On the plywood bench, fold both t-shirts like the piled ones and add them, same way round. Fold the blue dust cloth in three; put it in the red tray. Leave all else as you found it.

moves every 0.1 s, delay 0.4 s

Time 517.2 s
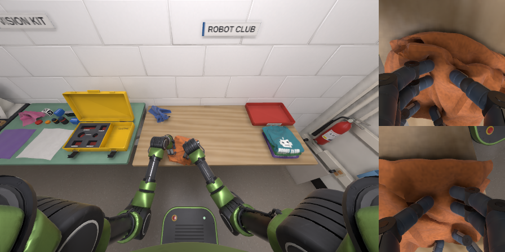C552 R503707346477597500463492407020t500481646i512518646m488518646e552659255 L480706355522597500507498600019t500519645i512482647m488482647e452660252 E500552

hold
Lt500501500
hold
hold
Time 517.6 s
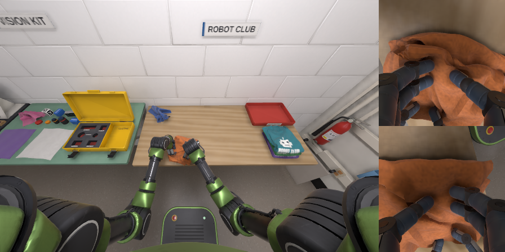C552 R503707346477597500463492407020t500481646i512518646m488518646e552659255 L480707355522597500507498600019t500519645i512482647m488482647e452660252 E500552

hold
L500500500
R500500499 L500501500
hold
L501501499
R500500499 L501501499
L501502499
hold
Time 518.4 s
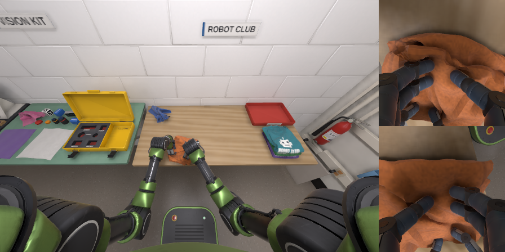C552 R503707346477597500463492407020t500481646i512518646m488518646e552659255 L480707355522597500507498600020t500519645i512482647m488482647e452660252 E500552

R500500500
hold
hold
hold
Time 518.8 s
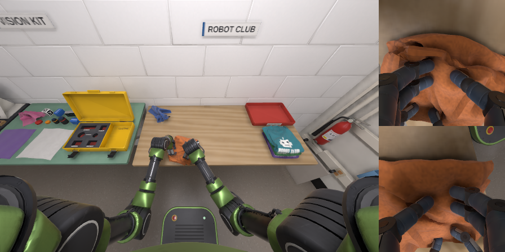C552 R503707346477597500463492407020t500481646i512518646m488518646e552659255 L480708355522597500507498600020t500519645i512482647m488482647e452660252 E500552

Lt500500501
R500500499 L501501499
hold
Li500500499
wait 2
L500501499i500499500
R500500499 Lt500501500
Lt500501499i500499501
Rt500499499
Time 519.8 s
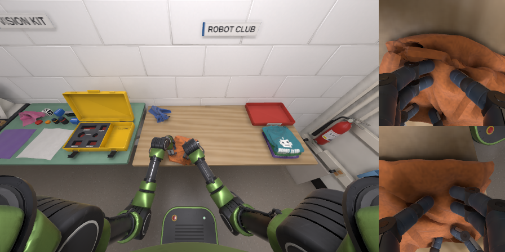C552 R503707346477597500463492407020t500481646i512518646m488518646e552659255 L480708355522597500507498600020t500519646i512482646m488482647e452660252 E500552

hold
Rt500499500
hold
R501501499t500502500i500498500m500498500
R501502499t500506498i500495499m500495499 L501501499
R501503499t500508497i500493498m500493498 Lt500500501i500500501
R500503499t500506498
R500503499t500501500i500498500m500498500 L500501499
Ri500501501m500501501
Rt500497502
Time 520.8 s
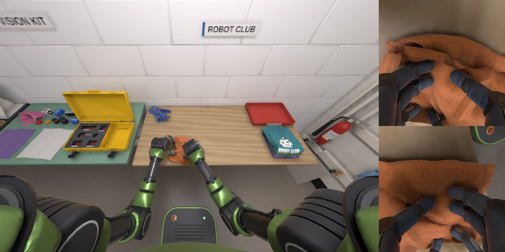C552 R503708346477597500463492407014t500484644i512515646m488515646e552659255 L480709355522597500507498600020t500520645i512482647m488482647e452660252 E500552

hold
Li500500499
hold
hold
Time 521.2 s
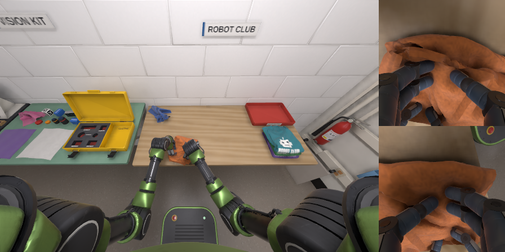C552 R503709346477597500463492407010t500485644i512513646m488513646e552659255 L480709355522597500507498600020t500519646i512482646m488482647e452660252 E500552

Ri500501501
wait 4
R500500498500499500500 L500501497500499500500i500499501
R499501497501497500500 L499502493499497500500
R498501494501495500500 L498502489498495500500
R498500492502493500500 L497501485498493500500
R498500490502492500500t500499501 L496501482498492500500t500499499
R498500490502491500500 L496502481498491500500
R498500490502491500500 L497502481497491500500
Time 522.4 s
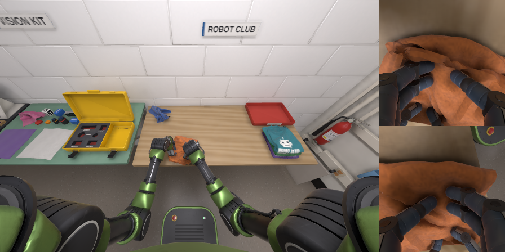C552 R503709346477597500465492407011t500485644i512513646m488513646e553659255 L480709354523597500505498600020t500520646i512482647m488482647e451660251 E500552

R498501490502491500500 L497502480497491500500
R498501490502491500500 L497502480497490500500
R498501490502490500500 L498502480497490500500
R499500489502490500500 L498502480497490500500i500498501
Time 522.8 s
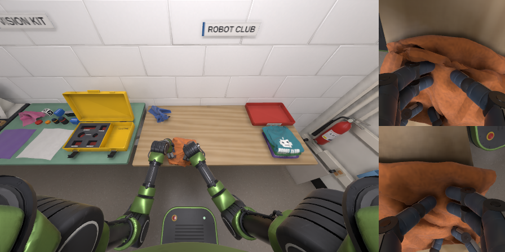C552 R502709343478597500474494404012t500484645i512513646m488513646e554659252 L479709349523597500496500600020t500519645i512483647m488482647e451660247 E500552

R499501489502490500500 L498502480497490500500
R499501491502492500500 L498503483498491500500i500497501
R499500493502493501500 L499502486498493500500t500499501
hold
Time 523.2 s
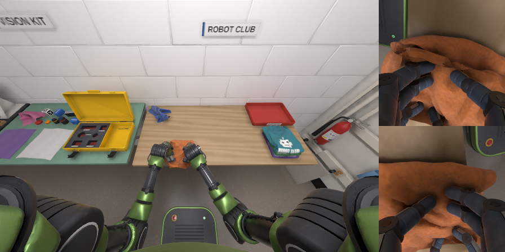C552 R501709340478598500486497401012t500484645i512513646m488513646e556660249 L478709342523597500484504599020t500519645i512483647m488482647e449660241 E500552

R500501497
Li500498500
Li500498500
hold
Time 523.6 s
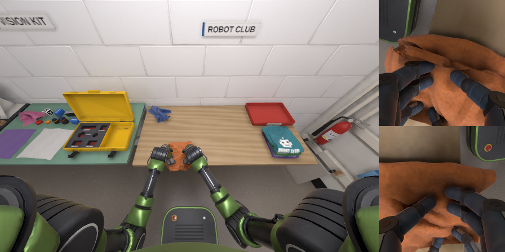C552 R501709338477597500494499400012t500484645i512513646m488513646e557660246 L477709338523597501476505597020t500519646i512482647m488482647e448660237 E500552

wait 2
R500493498500502500500 L499496497500501500500t500502500i500497500m500498500
R501485498500504500500t500494501i500507501m500506502 L498487496501503500500t500512500i500487500m500489500
R501474496501507500500t500481501i500520502m500520502 L497476494503505500500t500523499i500476499m500481500
R502467494503508500500t500471500i500530500m500531500 L496467492506507501500t500533498i500474500m500475500
R502469488508508499500t500474499i500527499m500528499 L495469487511507501500t500522499i500482500m500480500
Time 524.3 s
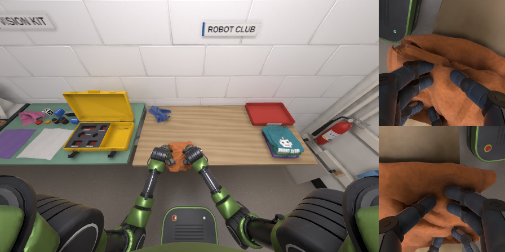C552 R501709338477597500495499400012t500484645i512513646m488513646e558660246 L477709338523597500475505597020t500519646i512481647m488482647e448660237 E500552

R503477482512506499500 L495477481515505502500t500509500i500492500
R503487476516504499500 L495487475518503502500t500499501
R503492474519502499500 L497492472520501502500
R503496472520501499500 L498496472521499502500
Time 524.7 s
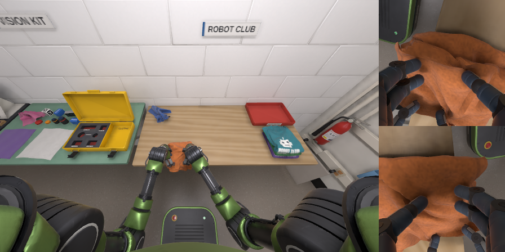C552 R501703336477597503488500401045t500468647i512529648m488529648e558660245 L476703336523597502480502598060t500540645i512461647m488465647e448660234 E500552

R503498472521501499500 L498498472521499502500
R503500473521501499500 L499499473521498502500
R503500474521500499500 L499499473520499501500
R502500475520500499500 L500500475520499501500
